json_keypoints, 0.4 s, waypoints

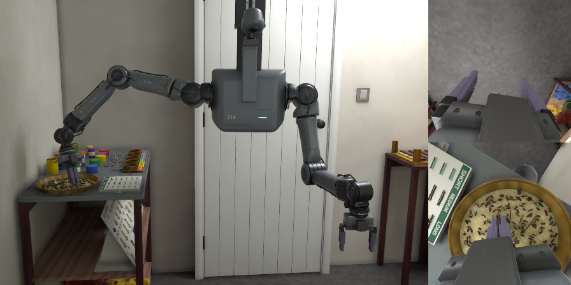R 132 -768 881, 23 26 -94, 76 -66 0, 7. L 502 383 762, 0 0 -100, 0 -100 0, 94. Base. Camera 2040 -65 1439, -98 -4 -19, -4 100 1
{"right": {"points": [104.8, -799.2, 993.6, 121.9, -758.9, 881.0, 142.3, -776.6, 881.1]}, "left": {"points": [502.4, 382.6, 882.0, 502.5, 325.6, 762.0, 502.5, 439.6, 762.0]}, "base": [0.0, 0.0, 0.000]}

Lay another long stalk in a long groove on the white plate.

{"right": {"points": [103.8, -798.9, 983.4, 123.6, -761.0, 870.8, 138.7, -774.2, 870.8]}, "left": {"points": [502.4, 382.7, 882.0, 502.4, 325.7, 762.0, 502.4, 439.7, 762.0]}}
